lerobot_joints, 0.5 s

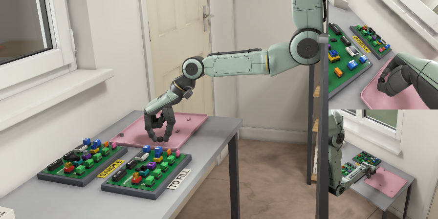R joints -31 -10 96 7 -48 -12, 427 251 38, 2 1 -100, 77 64 3, 6, tips 20 38 148, 22 74 150, 8 53 84, -13 49 75. Torso joints 770. Camera -623 1045 576, 75 -58 -32, -64 -77 -9
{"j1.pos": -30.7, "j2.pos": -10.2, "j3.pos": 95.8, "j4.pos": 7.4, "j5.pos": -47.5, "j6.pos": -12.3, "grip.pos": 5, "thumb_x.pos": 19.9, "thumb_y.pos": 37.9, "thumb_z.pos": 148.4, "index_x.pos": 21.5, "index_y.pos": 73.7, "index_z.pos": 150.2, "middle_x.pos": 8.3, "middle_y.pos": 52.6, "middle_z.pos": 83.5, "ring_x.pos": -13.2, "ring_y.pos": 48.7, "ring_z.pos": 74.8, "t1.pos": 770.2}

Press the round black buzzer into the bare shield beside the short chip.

{"j1.pos": -19.5, "j2.pos": -4.5, "j3.pos": 92.5, "j4.pos": 30.4, "j5.pos": -62.2, "j6.pos": -53.8, "grip.pos": 0, "thumb_x.pos": 20.6, "thumb_y.pos": 47.5, "thumb_z.pos": 146.1, "index_x.pos": 22.8, "index_y.pos": 64.2, "index_z.pos": 147.6, "middle_x.pos": 8.3, "middle_y.pos": 53.1, "middle_z.pos": 76.9, "ring_x.pos": -13.2, "ring_y.pos": 50.1, "ring_z.pos": 69.3, "t1.pos": 770.2}
